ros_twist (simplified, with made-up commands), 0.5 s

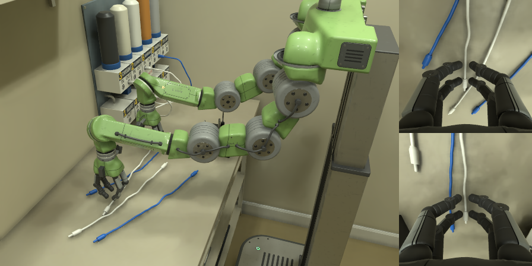R 623 2 865, 0 0 -100, 100 2 0, 11, tips 19 -14 146, 18 14 147, -18 13 146, -18 -13 147. L 616 322 863, 0 0 -100, -100 -3 0, 11, tips 19 14 146, 18 -13 147, -18 -14 147, -18 14 147. Base. Camera 60 1121 1691, 25 -81 -54, -95 -31 1

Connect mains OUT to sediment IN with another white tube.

right_twist: {linear: {x: 0.000, y: -0.009, z: -0.057}, angular: {x: 0.00, y: 0.00, z: 0.04}}
right_gripper: {position: 0.012}
right_thumb: {thumb_x: 0.000, thumb_y: 0.000, thumb_z: 0.000}
right_index: {index_x: 0.000, index_y: 0.000, index_z: 0.000}
right_middle: {middle_x: 0.000, middle_y: 0.000, middle_z: 0.000}
right_ring: {ring_x: 0.000, ring_y: 0.000, ring_z: 0.000}
left_twist: {linear: {x: 0.004, y: 0.009, z: -0.055}, angular: {x: 0.00, y: 0.00, z: 0.00}}
left_gripper: {position: 0.011}
left_thumb: {thumb_x: 0.000, thumb_y: 0.000, thumb_z: 0.000}
left_index: {index_x: 0.000, index_y: 0.000, index_z: 0.000}
left_middle: {middle_x: 0.000, middle_y: 0.000, middle_z: 0.000}
left_ring: {ring_x: 0.000, ring_y: 0.000, ring_z: 0.000}
cmd_vel: {linear: {x: 0.000, y: 0.000}, angular: {z: 0.000}}
